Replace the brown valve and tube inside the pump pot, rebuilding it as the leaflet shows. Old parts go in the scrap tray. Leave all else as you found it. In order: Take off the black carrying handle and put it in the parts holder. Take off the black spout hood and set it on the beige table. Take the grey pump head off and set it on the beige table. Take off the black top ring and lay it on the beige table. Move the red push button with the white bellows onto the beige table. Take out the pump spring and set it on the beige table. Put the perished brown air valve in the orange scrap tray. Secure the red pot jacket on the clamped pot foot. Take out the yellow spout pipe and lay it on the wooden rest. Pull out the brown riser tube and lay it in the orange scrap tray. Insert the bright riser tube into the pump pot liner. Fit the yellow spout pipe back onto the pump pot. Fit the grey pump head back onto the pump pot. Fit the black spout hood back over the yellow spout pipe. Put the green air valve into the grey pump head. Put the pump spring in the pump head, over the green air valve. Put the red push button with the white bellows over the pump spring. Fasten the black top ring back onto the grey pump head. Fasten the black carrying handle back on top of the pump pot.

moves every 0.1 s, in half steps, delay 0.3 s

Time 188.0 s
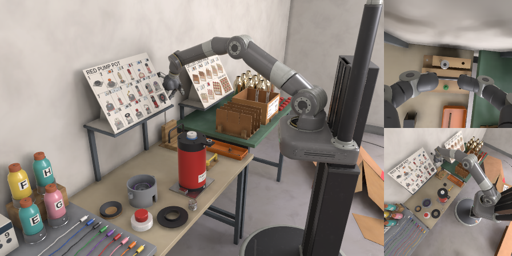C525 R457661692474593527556491582026t500475657i530624657m500523660r470625657e549573615

R499514502
hold
hold
hold
hold
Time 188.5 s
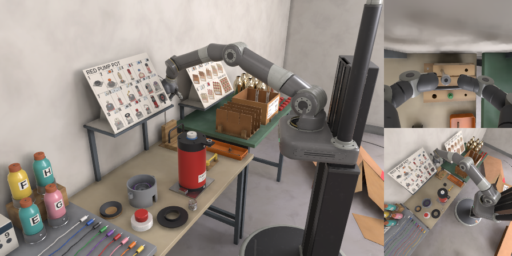C525 R455668694474592529558491581026t500475657i530624657m500523660r470625657e548577616

R500508500
R500518500
R501524498
R501522498
R501512498
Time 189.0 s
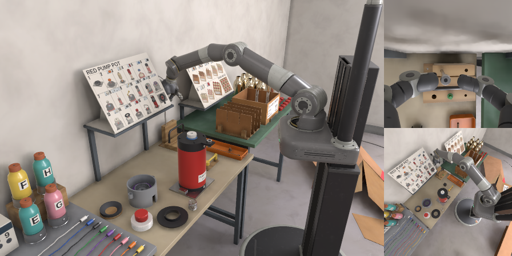C525 R455669694474592529558491581026t500475657i530624657m500523660r470625657e548578616

hold
R500500500
Rt500504500m500496500
Rt500505500m500495500
hold
Rt500504500m500495500
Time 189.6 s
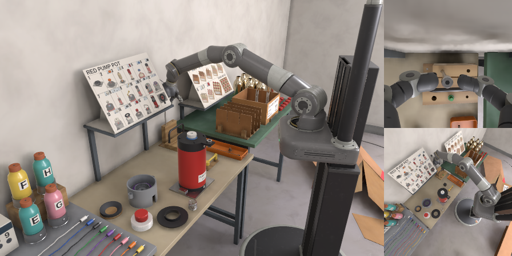C525 R455672694474592529558491581024t500475658i530624657m500523660r470625657e547579616

Rm500495500
Rt500503500
Rt500499499m500499499
Rt500501498i500496504m500496497r500496503
Rt500504497i500493506m500492495r500493506
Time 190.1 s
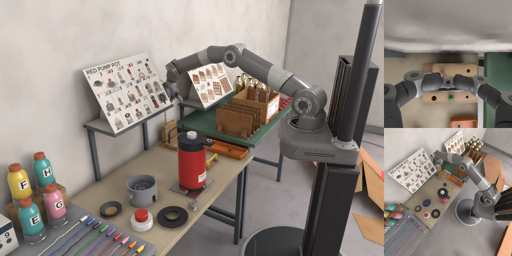C525 R455672694474592529558491581013t500480658i530624657m500517660r470625657e547579616

Ri500493506m500492496r500493506
Rt500505498i500492506m500492497r500492506
Rt500505498i500492506r500492506
Ri500492506r500492506
Rt500506498i500492505m500492496r500492505
Ri500492505r500492505
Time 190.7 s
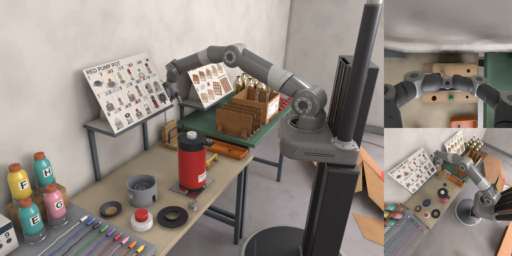C525 R455673694474592529558491581011t500480657i530614666m500515659r470614666e547579616

R500498500
R500490500i500493504m500491496r500493504
R500478500
R500458500
R501440498e513476499
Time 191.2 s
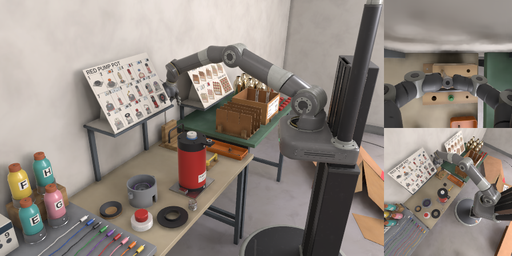C525 R455672694474592529558491581011t500481657i530603673m500515659r470603673e547578616

R501424498i500498501r500498501
R502416501
R499416502
R500422500
R500438500
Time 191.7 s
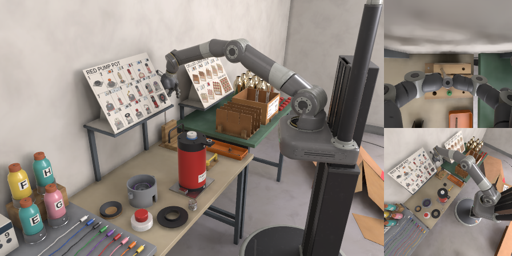C525 R455655694474592529558491581011t500481657i530599675m500515659r470599675e550572614

R500456500
R504472499
R511474499
R522460494
R531446486
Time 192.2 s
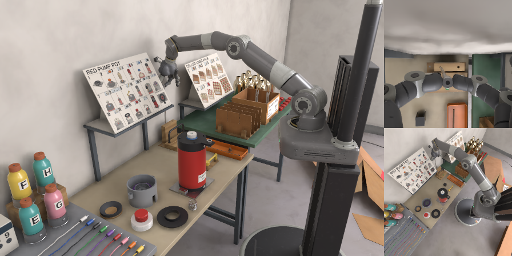C525 R455639694474592529558491581011t500481657i530599675m500515659r470598675e551568613

R543434472
R553430459
R559434444
R559446431
R557458422
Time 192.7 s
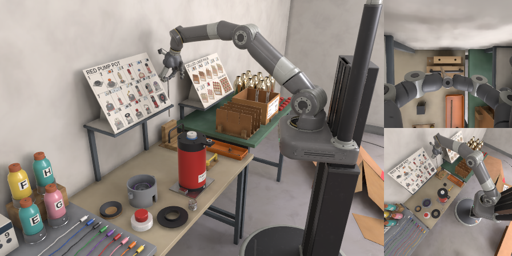C525 R465624688473592529558491581011t500481657i530599675m500515659r470598675e561551606

R557464416
R557466414
R555466414
R551468413
R548470410
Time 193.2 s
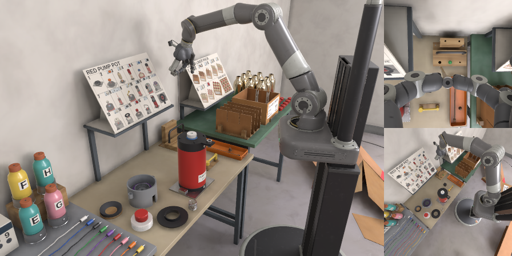C525 R481612666473592529558491581011t500481657i530599675m500515659r470598675e578531589

R543470406
R535470404
R528472400
R524476399
R518478397
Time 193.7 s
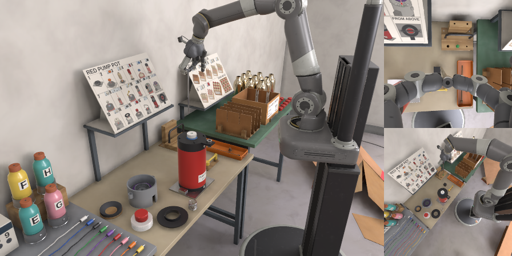C525 R493604641473592529558491581011t500481657i530599675m500515659r470598675e596521572

R512478396
R504478395
R500480394
R500482394
R500482394
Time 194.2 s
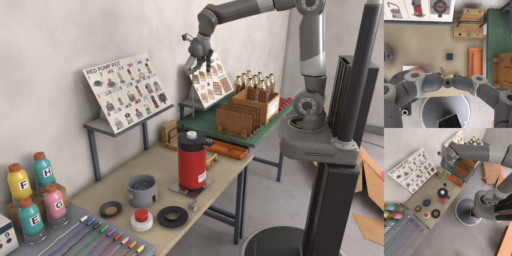C525 R498597613473592529558491581011t500481657i530599675m500515659r470598675e609518562

R499482400
R499490413
R500510442
R500530471
R499532489
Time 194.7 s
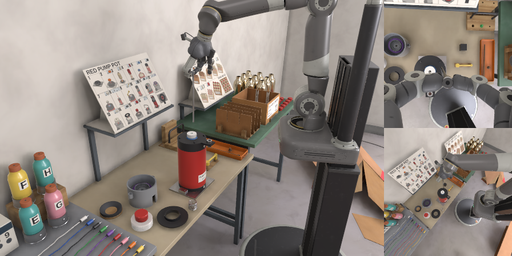C525 R497593585474592529558491581011t500481657i530599675m500515659r470598675e613517558

R499524498
R501512498
hold
hold
R499500502
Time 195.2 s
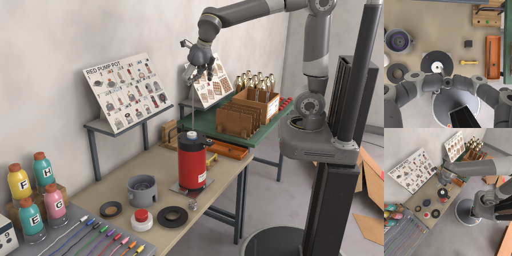C525 R497599581474592529558491581011t500481657i530599675m500515659r470598675e612517558

hold
hold
R499500498
R497502495
R494504492
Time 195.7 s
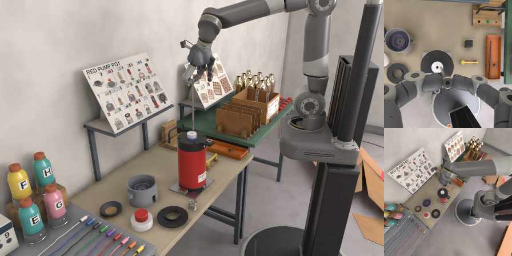C525 R497599581474592529558491581011t500481657i530599675m500515659r470598675e612517558

R494506492
R494506492499500502500
R496506493
R497508495
R499508498
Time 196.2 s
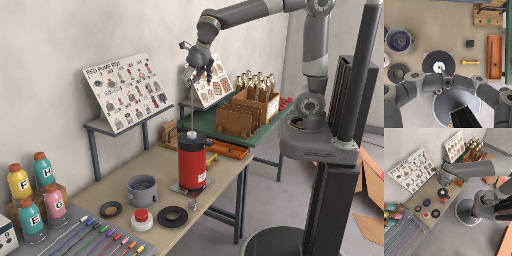C525 R496600580474592529558491581011t500481657i530599675m500515659r470598675e611517558

R500510500
R502510501
R500510500
R500508500
R500508500
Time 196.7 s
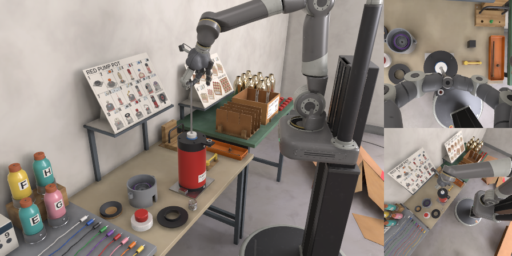C525 R495603579473592529558492581011t500481657i530599675m500515659r470598675e610517559

R502508501
R500508500
hold
R500500500
hold
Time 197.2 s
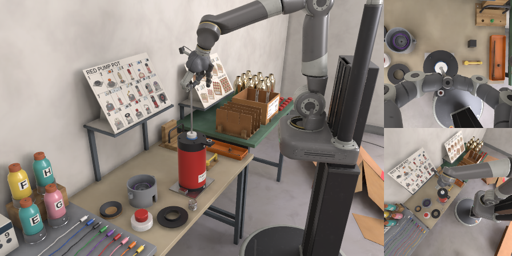C525 R495605579473592529558492581011t500481657i530599675m500515659r470598675e610517559

hold
R500512500499500498500
R500526500497500495500
R499548502494500490500
R499566502492500485500
R500580500490500485500
